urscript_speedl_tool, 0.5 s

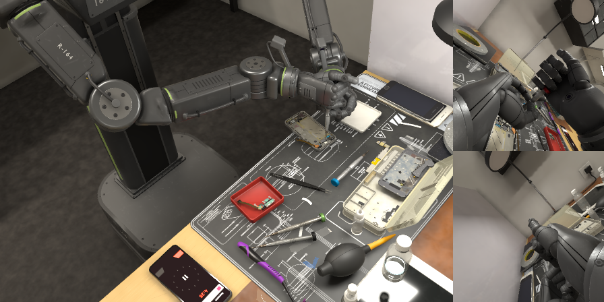R 191 605 699, 94 4 34, 34 -2 -94, 0, tips 46 84 65, 19 39 47, 4 38 45, -11 35 39, -24 37 53. L 134 679 671, -59 0 -81, -81 0 59, 0, tips 16 -29 90, 16 -46 92, 6 -38 53, -8 -35 47, -18 -35 43. Base. Camera 763, -8 75 66, 99 11 0

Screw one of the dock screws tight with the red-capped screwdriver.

speedl(in_tool([0.000, 0.000, 0.000, 0.00, 0.00, 0.00]), a=5) # right
rq_move(255) # right
set_thumb([0.000, 0.000, 0.000]) # right
set_index([0.000, 0.000, 0.000]) # right
set_middle([0.000, 0.000, 0.000]) # right
set_ring([0.000, 0.000, 0.000]) # right
set_little([0.000, 0.000, 0.000]) # right
speedl(in_tool([0.000, 0.000, 0.000, 0.00, 0.00, 0.00]), a=5) # left
rq_move(213) # left
set_thumb([-0.003, 0.016, 0.000]) # left
set_index([-0.004, -0.026, -0.001]) # left
set_middle([0.000, 0.003, 0.009]) # left
set_ring([0.000, -0.001, 0.004]) # left
set_little([0.000, 0.002, 0.004]) # left
set_base([0.000, 0.000, 0.000])
